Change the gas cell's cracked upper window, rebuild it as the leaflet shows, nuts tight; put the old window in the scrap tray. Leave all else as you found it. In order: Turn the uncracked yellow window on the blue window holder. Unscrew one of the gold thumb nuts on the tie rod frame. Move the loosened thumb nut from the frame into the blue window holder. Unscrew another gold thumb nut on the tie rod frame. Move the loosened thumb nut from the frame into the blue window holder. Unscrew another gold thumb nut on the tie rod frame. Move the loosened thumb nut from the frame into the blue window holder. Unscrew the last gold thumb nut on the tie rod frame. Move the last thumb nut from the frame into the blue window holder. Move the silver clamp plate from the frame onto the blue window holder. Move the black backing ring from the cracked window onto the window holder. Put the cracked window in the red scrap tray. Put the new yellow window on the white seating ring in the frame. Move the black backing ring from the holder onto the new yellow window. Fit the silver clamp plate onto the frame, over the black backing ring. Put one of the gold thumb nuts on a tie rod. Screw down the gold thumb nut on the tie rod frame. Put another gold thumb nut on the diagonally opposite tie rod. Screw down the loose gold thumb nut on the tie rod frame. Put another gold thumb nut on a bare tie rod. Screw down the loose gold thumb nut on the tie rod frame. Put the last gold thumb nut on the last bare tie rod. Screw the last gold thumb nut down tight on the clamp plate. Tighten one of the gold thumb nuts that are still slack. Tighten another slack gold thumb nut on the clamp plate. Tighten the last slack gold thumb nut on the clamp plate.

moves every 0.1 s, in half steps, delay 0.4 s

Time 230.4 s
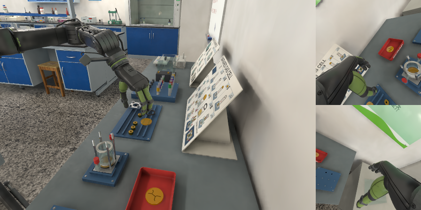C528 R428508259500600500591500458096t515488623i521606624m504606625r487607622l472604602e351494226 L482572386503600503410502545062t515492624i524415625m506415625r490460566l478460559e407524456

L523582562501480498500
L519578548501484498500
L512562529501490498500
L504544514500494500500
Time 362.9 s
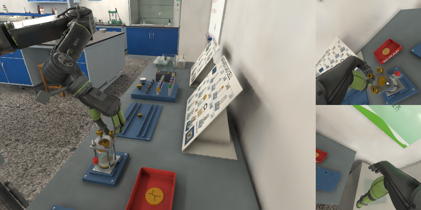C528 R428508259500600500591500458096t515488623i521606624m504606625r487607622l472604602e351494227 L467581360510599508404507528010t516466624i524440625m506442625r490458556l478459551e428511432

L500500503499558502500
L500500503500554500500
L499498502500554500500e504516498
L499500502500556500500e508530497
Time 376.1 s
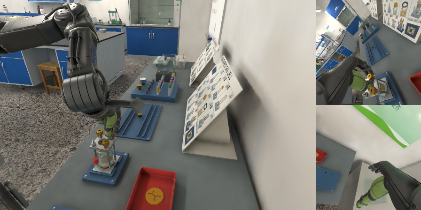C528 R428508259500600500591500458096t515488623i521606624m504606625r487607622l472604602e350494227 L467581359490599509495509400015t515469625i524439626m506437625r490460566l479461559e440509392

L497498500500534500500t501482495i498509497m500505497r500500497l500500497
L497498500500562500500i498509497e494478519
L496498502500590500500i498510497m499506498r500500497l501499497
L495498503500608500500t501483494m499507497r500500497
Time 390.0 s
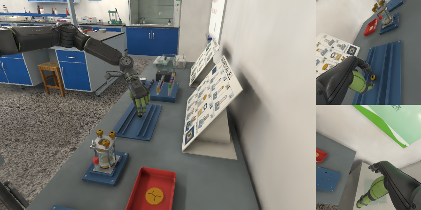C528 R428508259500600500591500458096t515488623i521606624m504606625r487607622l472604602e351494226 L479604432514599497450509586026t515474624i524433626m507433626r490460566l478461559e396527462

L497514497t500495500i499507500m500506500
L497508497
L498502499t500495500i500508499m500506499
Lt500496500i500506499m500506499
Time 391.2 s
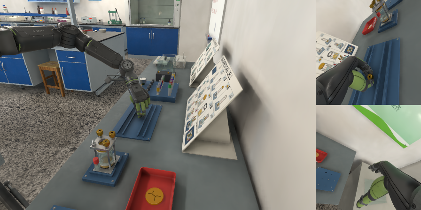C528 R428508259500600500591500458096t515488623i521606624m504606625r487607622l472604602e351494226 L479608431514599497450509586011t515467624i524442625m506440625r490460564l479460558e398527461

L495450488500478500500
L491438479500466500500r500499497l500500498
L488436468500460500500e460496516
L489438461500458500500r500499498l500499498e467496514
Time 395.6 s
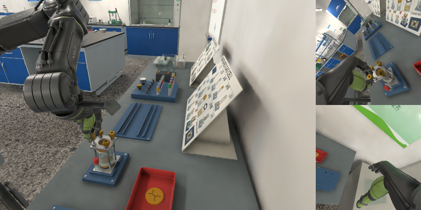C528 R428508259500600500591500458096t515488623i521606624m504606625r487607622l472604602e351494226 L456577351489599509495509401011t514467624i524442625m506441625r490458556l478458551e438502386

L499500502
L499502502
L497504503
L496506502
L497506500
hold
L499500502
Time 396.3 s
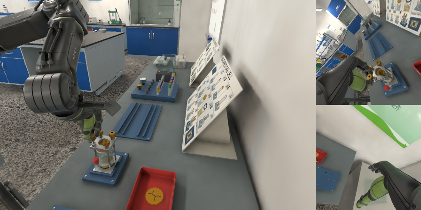C528 R428508259500600500591500458096t515488623i521606624m504606625r487607622l472604602e351494226 L456578351489599509495509401011t514467624i524442625m506441625r490458556l478458551e438502386

hold
hold
L499500502
L499502502
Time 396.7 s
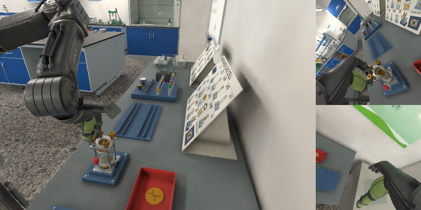C528 R428508259500600500591500458096t515488623i521606624m504606625r487607622l472604602e351494226 L456579351489599509495509401011t514467624i524442625m506441625r490458556l478458551e438503385

L499504502
L497504503498504499500t502484495m500508496
L497502503498528499500
L496502502500556500500
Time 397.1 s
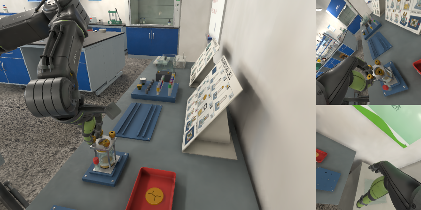C528 R428508259500600500591500458096t515488623i521606624m504606625r487607622l472604602e351494226 L456580351489599509495509401011t514467624i524442625m506441625r490458556l478458551e438503385

L496500502500586500500e493476518
L496502502500608500500
L496502505500616500500e490472555
L496502505500618500500e493496584
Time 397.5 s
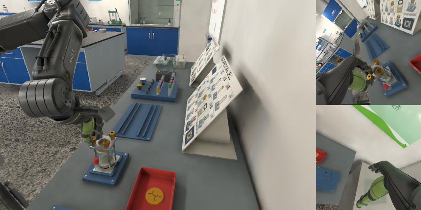C528 R428508259500600500591500458096t515488623i521606624m504606625r487607622l472604602e351494226 L456580351492599511475508404011t515467624i524442625m507441625r490458556l478458551e438502387

L496502505500618500500e498542622
L495502506500616500500e488566646
L496502507500616500500e466564656
L498500509500616500500e444550647
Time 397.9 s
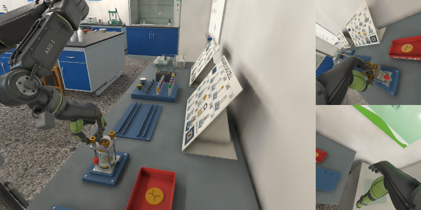C528 R428508258501600500591500458096t515488623i521606624m504606625r487607622l472604602e351494227 L456580351501599514417508445011t515467624i524442625m507441625r490458556l478458551e436497394

L498500509498602499500e439532619
L499502507498590499500e447520586
L500502506500580500500
L502502507500566500500
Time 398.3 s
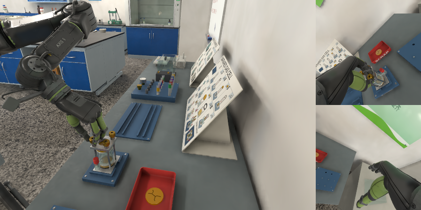C528 R428508259500600500591500458096t515488623i521606624m504606625r487607622l472604602e351494227 L456580351511599508408507539011t515467624i524442625m507442625r490458556l478458551e429509430

L502502507497556500500
L502502507497550500500
L502502507500548500500e497506503
L503502505500550500500e503524503
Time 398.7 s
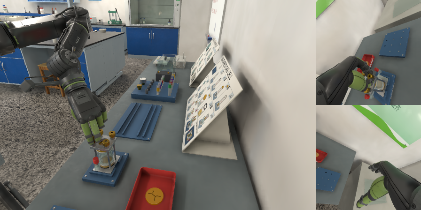C528 R428508259500600500591500458096t515488623i521606624m504606625r487607622l472604602e351494226 L455580351513599501442507581011t516467624i524442626m507441625r490458556l478458551e421511442

L503502505500552500500e507538501
L503502505500554500500e513536491
L502502504500556500500e516538487
L503500503500564500500e526538473
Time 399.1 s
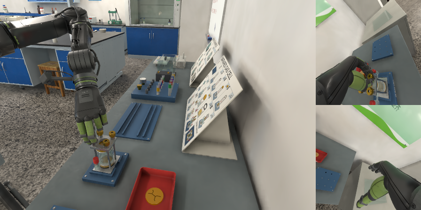C528 R428508259500600500591500458096t515488623i521606624m504606625r487607622l472604602e351494227 L456580351512599494481508598011t516467624i524441626m507441625r490458556l478458551e419513445

L505502504500584500500
L503502503499604502500t498485495i498510496
L504500501499614502500
L504502498500616500500
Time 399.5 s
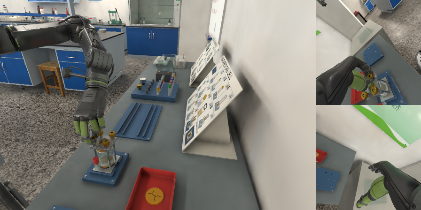C528 R428508259500600500591500458096t515488623i521606624m504606625r487607622l472604602e351494227 L456580352509599490518508598011t516466624i524441626m507441625r490458556l478458551e421519443

L504502498500616500500
L501500498500614500500e537494384
L500500500503596500500
L501500498503570500500t501490497i499507498m499506498
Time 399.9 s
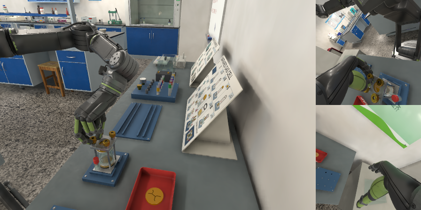C528 R428508259500600500591500458096t515488623i521606624m504606625r487607622l472604602e351495227 L456580351498599486587509548010t514466624i524441625m507440625r490458556l478458551e434524423

Re502502501 L500500500502540501500t500497499i500502499m500502499e507496458
L499500502500516500500t500501500i500499500m500499500
Lt500503500i500497500m500497500
Lt500505500i500494500m500495500
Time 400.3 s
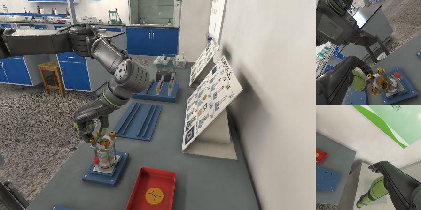C528 R428508259500600500591500458096t515488623i521606624m504606625r487607622l472604602e351494226 L456580351489599490598509480011t514466624i524441625m507440625r490458556l478458551e440524404

Lt501506500i499493500m500494500r500502503l500501501
Lt501504500m500496500r500502506l501503504
Li500498500r500502505l501502506
hold
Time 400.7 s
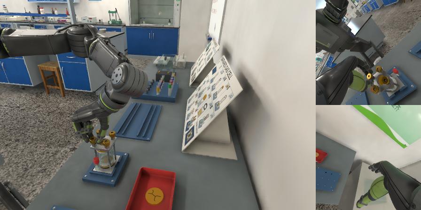C528 R428508259500600500591500458096t515488623i521606624m504606625r487607622l472604602e351494227 L456581351488599491596509473017t514469624i524438625m507436625r490458556l478458551e441523402

L497496500t500502501m500501500r500500502l500500503
Lt500503501r500500502l500500502
Lr500500502
Lr500500502l500500501
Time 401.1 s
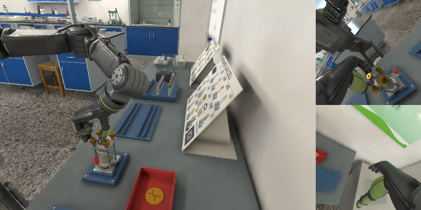C528 R428508259500600500591500458096t515488623i521606624m504606625r487607622l472604602e351494227 L456581351488599491596509473024t515472624i524433625m507433625r490460562l479460557e441523402

Lr500500502
Lt501502500r500500502l501500501
L499496502500486500500
L497494503500464500500
L496492505501434498500
Re500500500 L496492505500408500500t500502501e479498585
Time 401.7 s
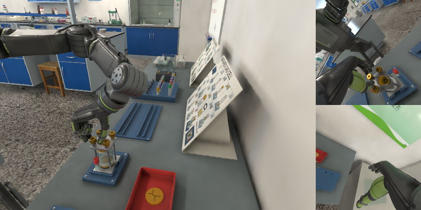C528 R428508259500600500591500458096t515488623i521606624m504606625r487607622l472604602e351494227 L456580351488599491596509473025t515473624i524433625m507433625r490460565l478461559e441523402

L496492505500394500500t499500500e466496603
L495494503500388500500t500499500e455498610
L493496502497388500500
L494496500498388499500t500499500e443494593
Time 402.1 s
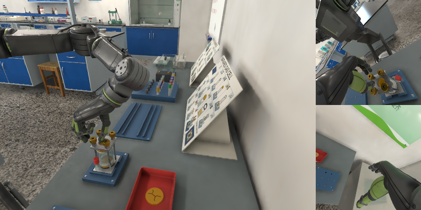C528 R428508259500600500591500458096t515488623i521606624m504606625r487607622l472604602e351494227 L456579351494599488598508519027t516475625i524433625m507433625r490460566l479460560e438523414

L496496499498400499500
L494496498497416500500e460486550
L494496498498426499500
L494498498500432500500
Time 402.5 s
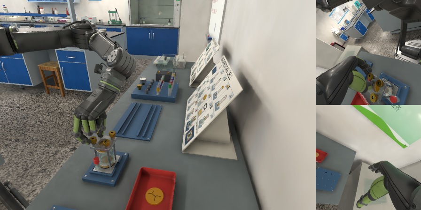C528 R428508259500600500591500458096t515488623i521606624m504606625r487607622l472604602e351494227 L456579352505599488551508586026t515474625i524433625m507433625r490460566l479460560e427522436

L494498498498438499500
L496496499498442499500
L496496499500444500500e499486502
L497498497500440500500
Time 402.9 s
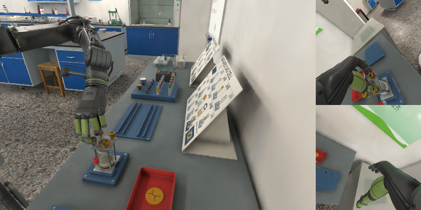C528 R428508259500600500591500458096t515488623i521606624m504606625r487607622l472604602e351494227 L456579352511599493495508600025t515473625i524433625m507433625r490460566l479460560e419519445

L497498495500436500500
L498498496500434500500
L498496496500428497500
L498496496500412497500e554486425
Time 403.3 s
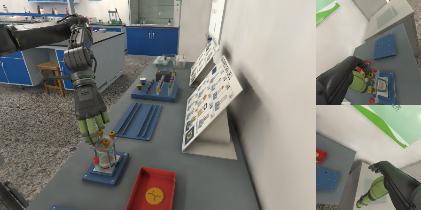C528 R428508259500600500591500458096t515488623i521606624m504606625r487607622l472604602e351494227 L456579352513599498453508588025t515473625i524433625m507433625r490460566l479460560e418517446

L500496494500398500500
L500498494500390500500e566484375
L498500496500388500500
L498498496503388500500e542492375
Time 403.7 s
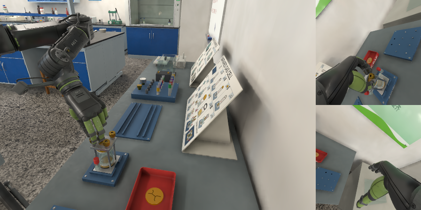C528 R428508259500600500591500458096t515488623i521606624m504606625r487607622l472604602e351494227 L456579352512599505413508549025t515473625i524433625m507433625r490460566l479460560e426516437

L497498497503390503500e524466378
L498498499503388503500e507442385
L500500503503386500500e497444397
L500500503503388500500e494464415
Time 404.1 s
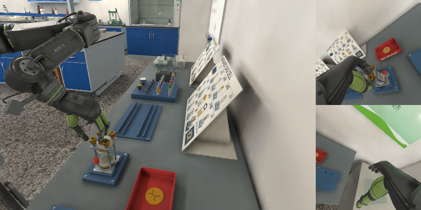C528 R428508259500600500591500458096t515488623i521606624m504606625r487607622l472604602e351494226 L456579351505599512405508470025t515473625i524433625m507433625r490460566l479460560e438514411

L500502500500396500500t500495500i500505500m500505500e495486438
L500502500499426502500
L500500503499460502500t500495500i500505500m500505500
L500498503500484500500t500495500i500505500m500505500
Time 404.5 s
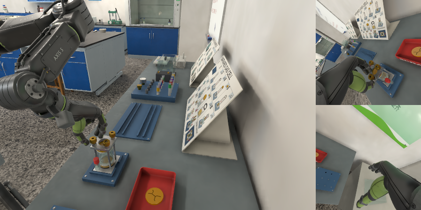C528 R428508259500600500591500458096t515488623i521606624m504606625r487607622l472604602e351494227 L456579351495599513450509414025t515473625i524433625m507434625r490460566l479460560e439506394

L499498502500496500500t500500499i500505500m500505500
Lt500497499i499501499m500501499
Lt501491497i499502498m499503497r500500499l500500499
Lt502484496i498505498m499506497r500500497l500500497
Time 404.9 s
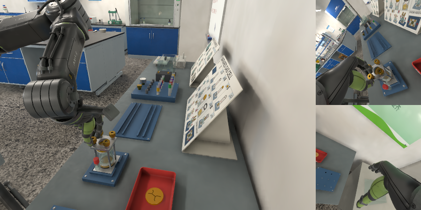C528 R428508259500600500591500458096t515488623i521606624m504606625r487607622l472604602e351494227 L456580351490599509495509400015t515469625i524439625m507439626r490460566l479460560e439505386

Lt501487497i499505499m499505498
L496498502500518500500t501489497m500505498r500500497
L496498502500544500500r500500497l501500498e496484502
L496498502500574500500i499506498l501500498
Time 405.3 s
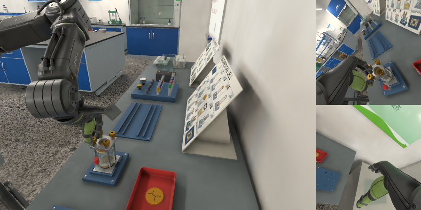C528 R428508259500600500591500458096t515488623i521606624m504606625r487607622l472604602e351494227 L456580351489599509495509400012t515467624i524440625m506440625r490460565l479460558e439505386

L496498502500600500500r500500497l500500498
L497498503500612500500t500489496m500505498r500500497l500500498e491470550
L497498503498616499500t500487496i499507498m500506498l500500498
L496500505500616500500t500485495m500507497r500499498l500499498e493510603
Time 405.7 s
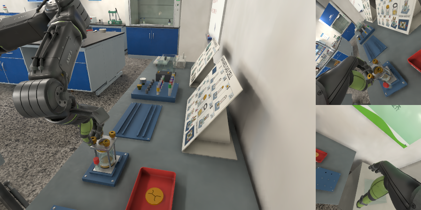C528 R428508259500600500591500458096t515488623i521606624m504606625r487607622l472604602e351494227 L456580351492599512464509407011t516466624i524440625m506440625r491460561l479460555e438502388

L496500505500616500500t500484494i499508497l500499498e491552635
L499498504498614499500t500485495e474558649
L499498504498616499500i498508497r499499499l500499499
L499498504498606499500
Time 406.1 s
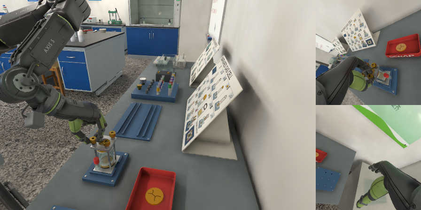C528 R428508259501600500591500458096t515488623i521606624m504606625r487607622l472604602e351494227 L455580351504599514406508468011t516466624i524440625m506441625r491460558l479460553e436499404

L499498504500592500500e446522596
L499498504500584500500r500498499
L500498503499570502500e468500541
L500498503499556502500
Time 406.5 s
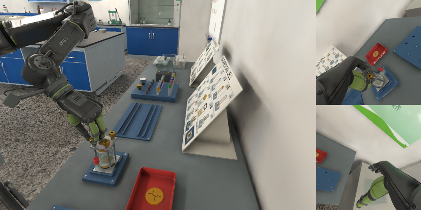C528 R428508259500600500591500458096t515488623i521606624m504606625r487607622l472604602e351494227 L455580351512599507409508541011t515466624i524440625m506441625r490459557l478459552e430507427

L500498503499548502500
L502498501498546499500e496500505
L502498501498548499500e502516501
L502498501500550500500e505530504
